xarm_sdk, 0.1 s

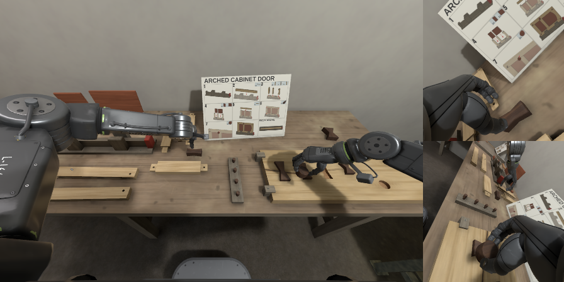R 407 -316 128, 0 1 -100, 49 87 1, 30, tips 13 17 104, 20 59 105, 5 59 106, -9 35 48, -18 35 43. L 571 79 90, 0 0 -100, -100 3 0, 37, tips 13 -14 105, 20 -64 106, 5 -64 105, -8 -34 55, -18 -33 50. Base. Head 0 48. Camera 132 -2 584, 67 0 -74, 0 -100 0
right.set_servo_cartesian([406.8, -316.2, 128.4, 179.5, -0.1, 150.6])
right.set_gripper_position(311)
right.move_thumb(12.7, 16.6, 104.4)
right.move_index(19.8, 58.6, 105.2)
right.move_middle(4.9, 58.8, 105.5)
right.move_ring(-8.9, 35.4, 47.6)
right.move_little(-18.3, 34.9, 43.2)
left.set_servo_cartesian([570.5, 79.3, 90.3, -180.0, 0.0, -91.9])
left.set_gripper_position(390)
left.move_thumb(12.5, -14.5, 104.7)
left.move_index(19.8, -64.3, 105.7)
left.move_middle(5.1, -63.9, 105.3)
left.move_ring(-8.3, -34.0, 55.2)
left.move_little(-18.1, -32.7, 50.0)
base.move(0.0, 0.0, 0.0)
head.move(0.0, 47.9)

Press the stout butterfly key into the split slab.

right.set_servo_cartesian([407.8, -337.3, 128.5, 179.9, 0.1, 150.1])
right.set_gripper_position(154)
right.move_thumb(11.8, 24.7, 103.4)
right.move_index(19.2, 55.0, 104.4)
right.move_middle(4.8, 54.8, 104.2)
right.move_ring(-9.1, 35.6, 47.4)
right.move_little(-17.9, 34.9, 43.2)
left.set_servo_cartesian([570.6, 79.5, 90.2, -180.0, -0.1, -91.9])
left.set_gripper_position(393)
left.move_thumb(12.5, -14.0, 104.6)
left.move_index(19.8, -64.6, 105.7)
left.move_middle(5.1, -63.3, 105.2)
left.move_ring(-8.5, -34.1, 54.6)
left.move_little(-17.7, -32.8, 49.6)
base.move(0.0, -0.1, 0.0)
head.move(-0.1, 47.8)
